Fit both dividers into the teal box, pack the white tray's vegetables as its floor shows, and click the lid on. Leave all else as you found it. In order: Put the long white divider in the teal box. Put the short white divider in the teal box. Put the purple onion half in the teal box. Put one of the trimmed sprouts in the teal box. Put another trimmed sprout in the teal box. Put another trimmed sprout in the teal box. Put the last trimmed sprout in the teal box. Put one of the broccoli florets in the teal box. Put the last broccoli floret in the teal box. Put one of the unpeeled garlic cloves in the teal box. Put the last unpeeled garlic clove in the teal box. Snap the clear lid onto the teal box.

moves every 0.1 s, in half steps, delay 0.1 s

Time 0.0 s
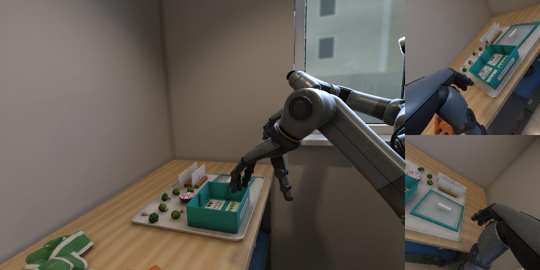C511 R573553497499600500424500565096t517487622i529606624m506607625r482607621e658518540 L529561386500600501576500435096t517513622i529394623m506393625r482393621e602571331

hold
B504500505
B514500518
L498500500 B528501536
R492504502 L494504501 B540502552
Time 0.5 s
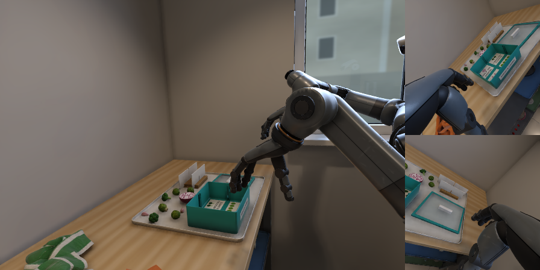C511 R569552496499600500422499563096t517487622i529606624m506607625r482607621e654518541 L529560383500600501578501437096t517513622i529394623m506393625r482393621e602571331

B548503562
B552503565
R499500496 L499500496 B552503564
L503498497 B549503560
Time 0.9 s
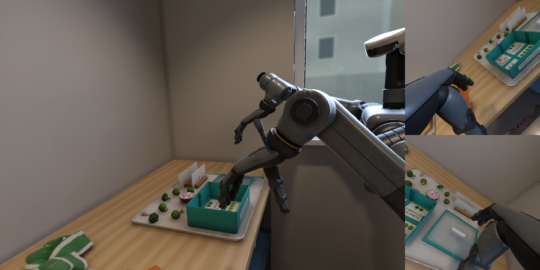C511 R539553486499600500412500547096t517487622i529606624m506607625r482607621e619518547 L521561369500600501588500453096t517513622i529394623m506393625r482393621e604571331

B540502550
R502498500 B528501534
B514501516
R511494502 L509494502
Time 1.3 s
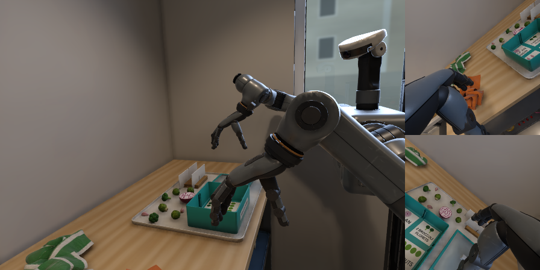C511 R518553476500600500406500535096t517487622i529606623m506607625r482607621e586518546 L517561357501600501594500465096t517513622i529394623m506393625r482393621e605571331

R511494504 L507494503
R505498503
hold
hold
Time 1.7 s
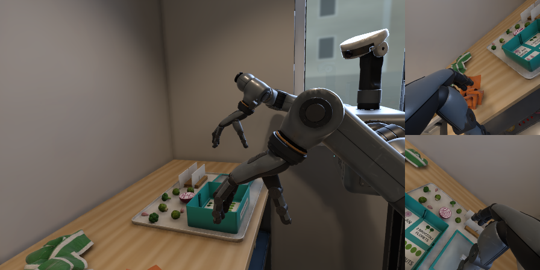C511 R520552477499600500406499535096t517487622i529606623m506607625r482607621e585518547 L518560358500600501594500465096t517513622i529394623m506393625r482393621e604571331

hold
hold
hold
hold
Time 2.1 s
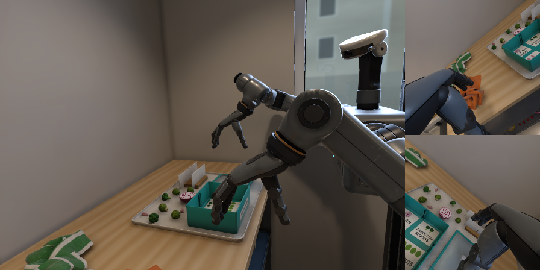C511 R520552477499600500406499535096t517487622i529606623m506607625r482607621e585518547 L517561357500600501594500465096t517513622i529394623m506393625r482393621e604571331

B500500500
R500498500
R500492500e500492500 Le504496501
R500484500e500484500 Le509492502
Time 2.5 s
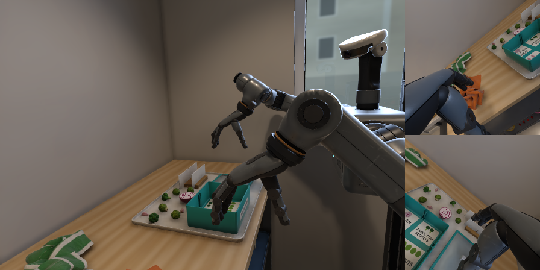C511 R519552477499600500406500535096t517487622i529606623m506607625r482607621e585518547 L517561357500600501594500465096t517513622i529394623m506393625r482393621e604571331

R500478500e500478500 L500502500e513490505
R502474500e500474500 Le516488507
R502470500e500468500 Le518484506
R500464500e500464500 Le518480508
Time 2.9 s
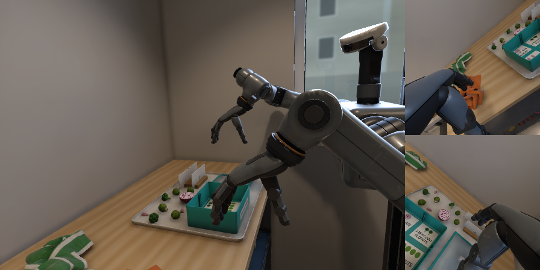C511 R519547477499600500406500535096t517487622i529606623m506607625r482607621e585513547 L517561357500600501594500465096t517513622i529394623m506393625r482393621e607569332

R500460502e500460500 Le521478510
R500460502e500460500 Le523474509
R500460500e500460500 Le520474508
R500460500e500462500 L500500500e518476508
